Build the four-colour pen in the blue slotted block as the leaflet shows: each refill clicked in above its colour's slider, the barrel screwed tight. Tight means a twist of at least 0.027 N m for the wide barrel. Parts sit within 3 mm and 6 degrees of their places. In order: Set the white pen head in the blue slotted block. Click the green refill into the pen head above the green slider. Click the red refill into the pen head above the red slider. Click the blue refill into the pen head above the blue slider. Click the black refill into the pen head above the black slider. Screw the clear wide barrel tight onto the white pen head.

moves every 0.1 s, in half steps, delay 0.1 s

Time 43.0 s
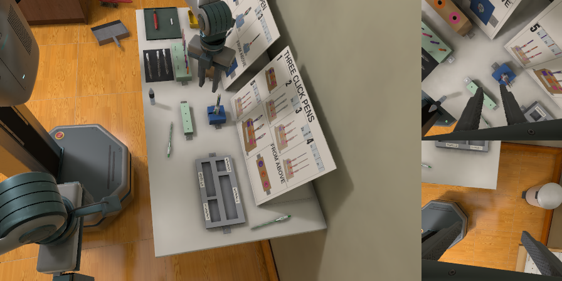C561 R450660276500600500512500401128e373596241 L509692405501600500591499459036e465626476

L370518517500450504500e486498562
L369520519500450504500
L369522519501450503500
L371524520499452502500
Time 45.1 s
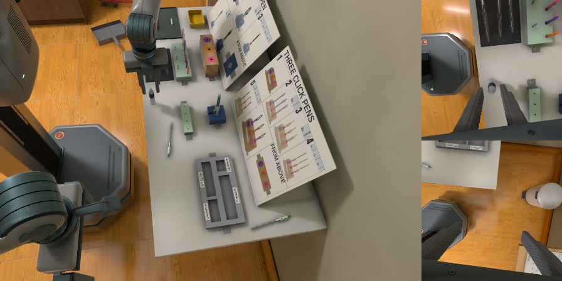C561 R450660276500600500512500401128e373596241 L463712412500600500598500521036e460634496

L497538501
L499520502
hold
hold
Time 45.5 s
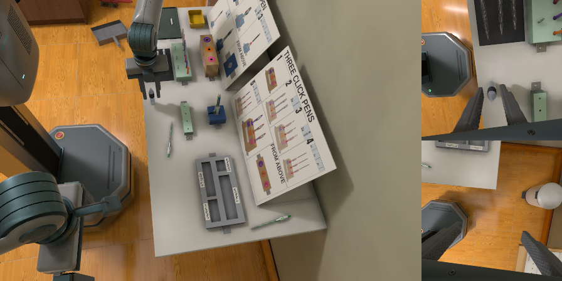C561 R450660276500600500512500401128e373596241 L463718412500600500598500521036e460639496

hold
L497498501500500500478
hold
hold
hold
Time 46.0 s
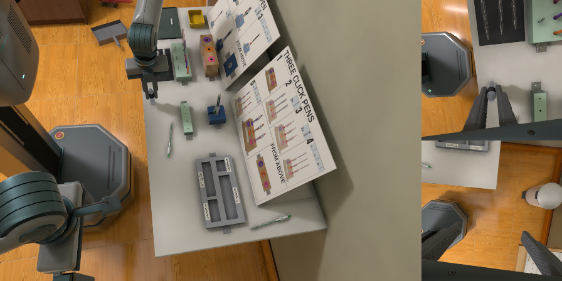C561 R450660276500600500512500401128e373596241 L463718412500600500598500521018e460639496

L499492502e501490498
L499478502500500500495e501482498
L499452502e503464499
L497420501
L504392500500496500500
